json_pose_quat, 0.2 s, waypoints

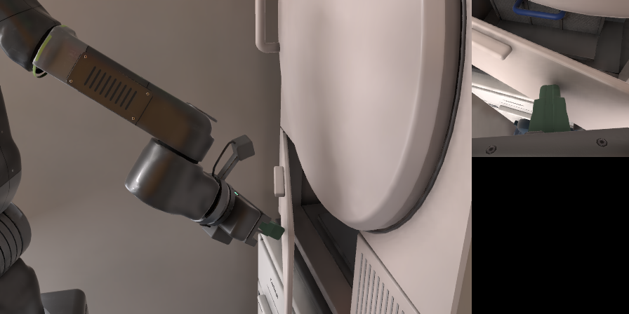R -23 -445 1035, 27 -73 -62, -94 -34 -1, 0. Camera -705 -258 1487, 89 -17 -42, -19 -98 -2
{"arm": {"position": [-0.023, -0.445, 1.035], "rotation": [0.247, 0.738, -0.517, 0.358], "gripper": 0.000}}

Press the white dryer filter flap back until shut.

{"arm": {"position": [-0.030, -0.476, 1.023], "rotation": [0.264, 0.726, -0.509, 0.380]}}
